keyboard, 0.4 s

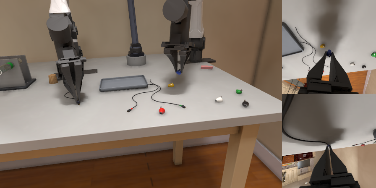R -200 233 513, 33 66 -67, 90 1 44, 5. L 123 185 623, -7 99 -13, 92 1 -38, 16. Camera 1047, -2 40 92, 100 4 0

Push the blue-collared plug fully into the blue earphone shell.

R> x5 L> d14 r3 w11 i1 q15 j7 x10
